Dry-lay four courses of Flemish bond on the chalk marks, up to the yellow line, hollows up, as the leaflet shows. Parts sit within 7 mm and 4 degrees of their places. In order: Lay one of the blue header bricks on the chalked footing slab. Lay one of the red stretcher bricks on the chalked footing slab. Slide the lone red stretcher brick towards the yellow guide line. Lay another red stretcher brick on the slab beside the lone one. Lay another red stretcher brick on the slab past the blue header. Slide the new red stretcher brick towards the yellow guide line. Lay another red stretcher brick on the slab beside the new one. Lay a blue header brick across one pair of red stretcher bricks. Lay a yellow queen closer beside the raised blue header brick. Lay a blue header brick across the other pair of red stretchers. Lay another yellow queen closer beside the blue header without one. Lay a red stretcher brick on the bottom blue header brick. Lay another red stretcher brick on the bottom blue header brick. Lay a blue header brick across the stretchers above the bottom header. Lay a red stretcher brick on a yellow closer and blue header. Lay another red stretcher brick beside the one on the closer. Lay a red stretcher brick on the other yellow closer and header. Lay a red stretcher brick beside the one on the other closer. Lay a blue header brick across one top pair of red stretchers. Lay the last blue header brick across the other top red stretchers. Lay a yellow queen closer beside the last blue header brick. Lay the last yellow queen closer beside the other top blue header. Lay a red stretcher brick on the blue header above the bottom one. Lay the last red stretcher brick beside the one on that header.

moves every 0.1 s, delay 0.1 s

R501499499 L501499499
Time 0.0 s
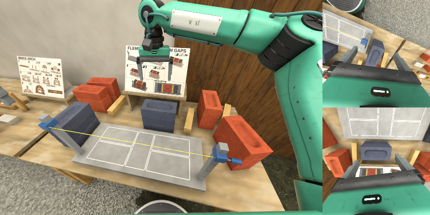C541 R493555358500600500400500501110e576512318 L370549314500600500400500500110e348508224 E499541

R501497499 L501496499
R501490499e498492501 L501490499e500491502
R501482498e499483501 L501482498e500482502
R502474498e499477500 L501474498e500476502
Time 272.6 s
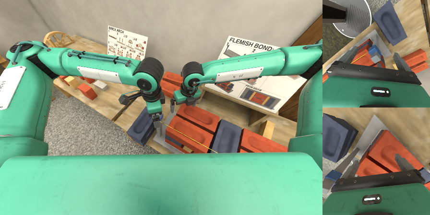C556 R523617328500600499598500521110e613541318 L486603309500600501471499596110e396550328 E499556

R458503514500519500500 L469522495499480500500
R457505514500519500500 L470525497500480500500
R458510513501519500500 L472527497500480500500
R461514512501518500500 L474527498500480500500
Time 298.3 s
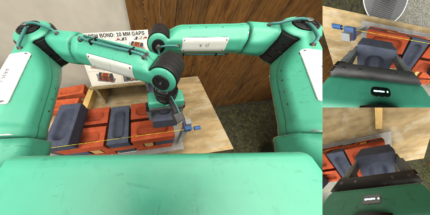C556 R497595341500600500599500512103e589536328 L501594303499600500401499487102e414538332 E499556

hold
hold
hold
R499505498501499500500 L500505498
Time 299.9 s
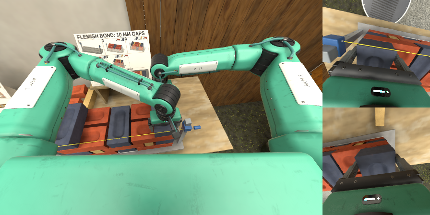C556 R497617338499600500599500513106e589548330 L501616300499600500401499486105e417552334 E499556

R500499499
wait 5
R499499499
hold
hold
hold
R500482498e501487499 L500483499
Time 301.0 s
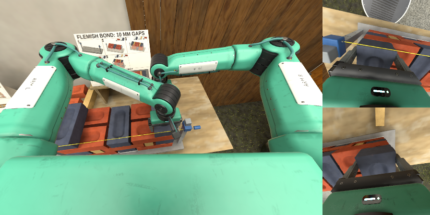C556 R497617338500600500599500513106e589548330 L501616300499600500401499486105e417552334 E499556

R502466499e501480498 L499467501
R511460503501497499500 L493463508
R522464506500494499500 L486470517500501501500
R534468511500492500500 L481478529
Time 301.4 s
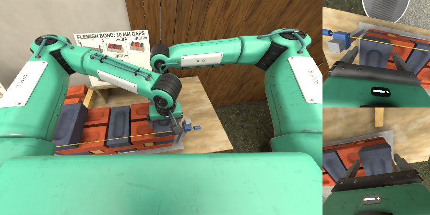C556 R500604339500600501599500515106e593540328 L499604302499600500401499486105e412544333 E499556

R542473513500490500500 L478485539500501500461
R544477513500488500500 L480492545500502500500
R542480510500488500500 L483496549e475499491
R537482507500488499500 L488500551501502500500
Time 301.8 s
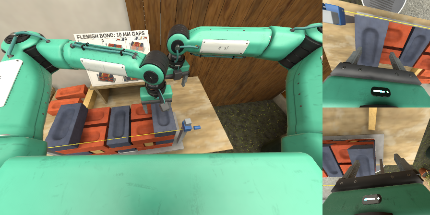C556 R515595344500600500596500528106e605537322 L492599317499600499401499489073e401543329 E499556

R532483504500488499500 L492503553
R525484500500489499500e519494487 L497506552501501500500
R521486497500489500500e516494488 L501510551501501501500
R519486495500489500500 L505516550501502501500
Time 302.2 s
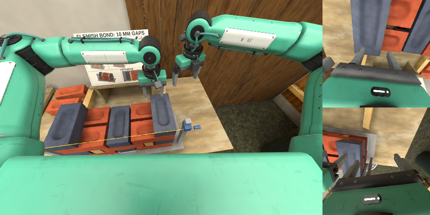C556 R528587346500600500590500544106e616535315 L489600339499600499400499491066e397544328 E499556

R517486494500489500500 L508522547501502500500
R515486493500490499500 L510529543501502500500
R513487493500490499500 L510533538501502500500
R512487493500490500500 L511538534501502500500e524520507
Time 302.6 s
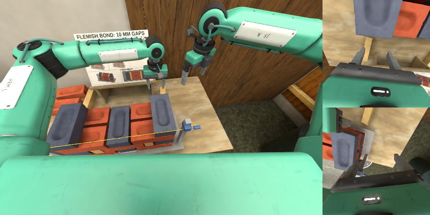C556 R536582344500600500582500558106e622534310 L491609359499600499400499493066e404550331 E499556

R512486493500490500500 L512540532501502500500e525520506
R512487492500490500500 L513542530501503499500e526523505
R511487492499490500500 L512544527501503499500e527526504
R510487493500491500500 L511544524501502500500e529525503
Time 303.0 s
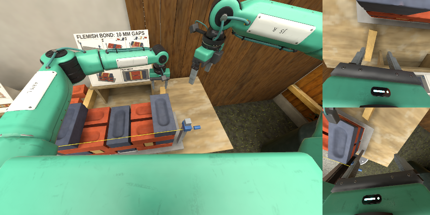C556 R542576340500600500571500570106e627533304 L497628374499600499400499497066e417561333 E499556

R510488493500491499500 L510543521502502500500
R508490494500493499500 L508537515
R506491495500494500500 L506530510501502500500
R504493496500496500500 L504522506
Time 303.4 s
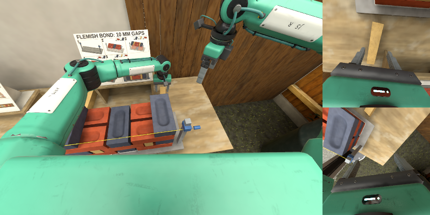C556 R545572338500600500563500578106e629532302 L500643382499600500400499499066e424568333 E499556

R503496497500497500500 L503515504
R501497498 L502510502
R500497498500499500500 L500506502
L500502500
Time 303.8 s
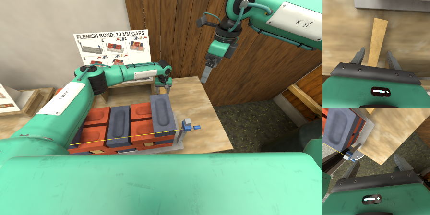C556 R547570338500600500559500581106e631532301 L501651385499600500400499500066e429573333 E499556

L500500499
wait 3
L499499499
R498499499 L498499499
hold
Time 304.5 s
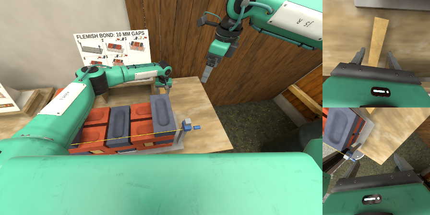C556 R547570337500600500559500581106e631532300 L502651385499600500400499501066e429573333 E499556

R498499498
hold
hold
R499499499 L498507498500501499500
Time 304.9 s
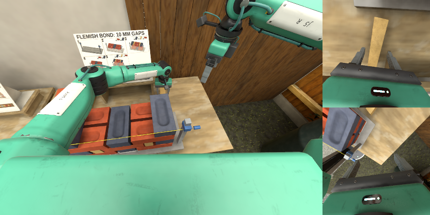C556 R547570337500600500559500581106e631532301 L501651385499600500400499501066e429573333 E499556

L498518498
L498532498e510515497
L499538499e513519495
L499534502
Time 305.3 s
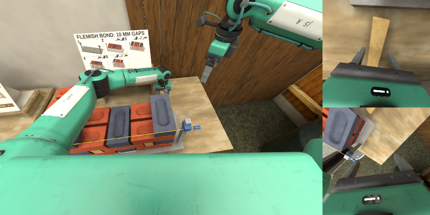C556 R547570337500600500559500581106e631532301 L501661385499600500400499501066e430577332 E499556

L499523506
L499512509
L499505509
L499502506
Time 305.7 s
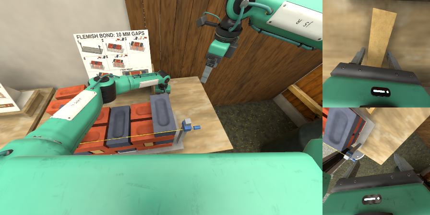C556 R547570337500600500559500581106e631532301 L501670388499600500400499501066e435584330 E499556

hold
hold
L499498499500500500460
L499498499500500500460
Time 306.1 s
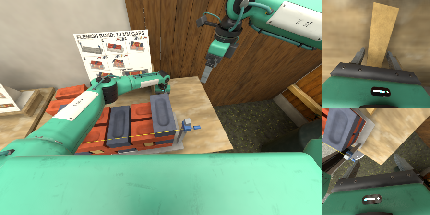C556 R547570337500600500559500581106e631532301 L501671389499600500400499501066e437584330 E499556

L499498499501500500460
L498499499501500500490
L498499499500500500490
L498499499500500500490
hold
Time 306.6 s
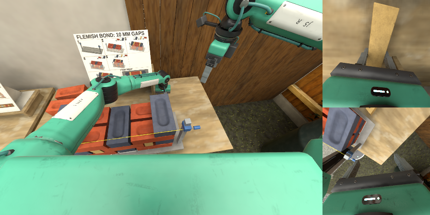C556 R547570337500600500559500581106e630532301 L501671389499600500400499501046e437584330 E499556

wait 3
L499490499
L500482499
L506472500
L511466498
L515450499e510473508
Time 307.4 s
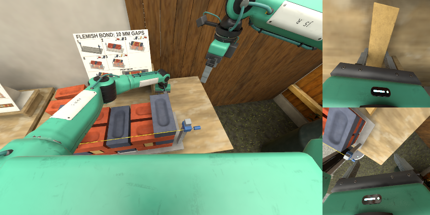C556 R547570337500600500559501581106e631532299 L502669388501600498400501501046e435583329 E499556

L516433500e514461510
L497496495501500502500
hold
hold
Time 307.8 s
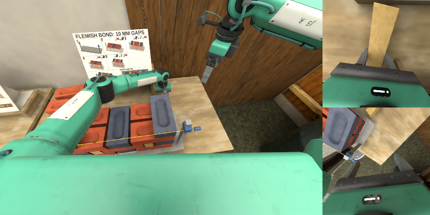C556 R547570336500600500559500581106e631532299 L503668386509599494400509500046e433585329 E499556

hold
hold
hold
L499496498
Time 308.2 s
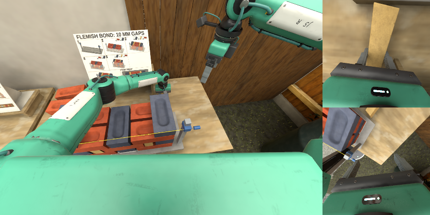C556 R547571337500600500559500581106e630532300 L504668386507600495400507501046e434585329 E499556

L499496498
L499497499
L500497500
L500498499
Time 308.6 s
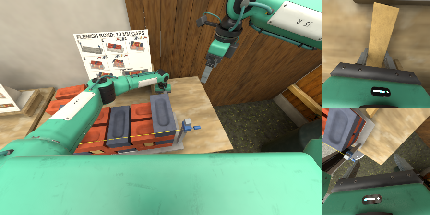C556 R547570337500600500559500581106e631532300 L504668387507600495400507501046e434585329 E499556

L499498498
hold
L498497499
L499498499
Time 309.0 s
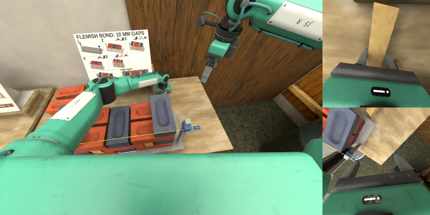C556 R547570337500600500559500581106e631532300 L504669387507600496400508501046e434585329 E499556

L501498498500500501500
L505497497501500503500
L510495497502500504500
L516492498502501505500
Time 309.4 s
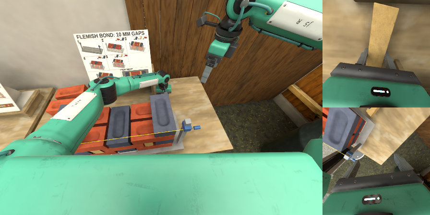C556 R547570337500600500559500581106e631532300 L505670386504600497400504500046e438585329 E499556

L517483499502501504500
L514473499
L508464499501500501500
L502455499e498477508
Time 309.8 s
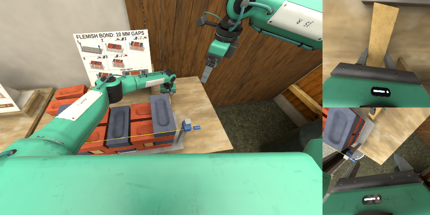C556 R547570337500600500559500581106e630532300 L511665386499600499400499501046e442583329 E499556

L499446499e490471508
L495442499e487470508
L492440498500499499500e485470507
L489439498e483471505
